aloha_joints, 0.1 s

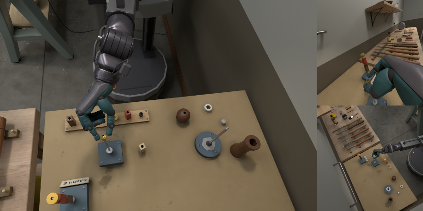R joints 12 104 182 -22 -50 87, 856 -208 1099, 73 17 -66, 23 -97 0, 3, tips 15 32 121, 16 63 122, 6 36 86, -8 31 78, -18 32 70. Torso joints 555. Base. Camera 1041 -157 1616, -41 20 -89, 22 97 11
[0.214, 1.824, 0.182, -0.380, -0.877, 1.517, 0.03, 0.015, 0.032, 0.121, 0.016, 0.063, 0.122, 0.006, 0.036, 0.086, -0.008, 0.031, 0.078, -0.018, 0.032, 0.070, 0.555, 0.000, 0.000, 0.000]

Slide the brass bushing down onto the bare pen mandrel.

[0.214, 1.821, 0.181, -0.381, -0.874, 1.519, 0.03, 0.015, 0.032, 0.122, 0.016, 0.063, 0.122, 0.006, 0.036, 0.086, -0.008, 0.031, 0.077, -0.018, 0.033, 0.071, 0.555, 0.000, 0.000, 0.000]
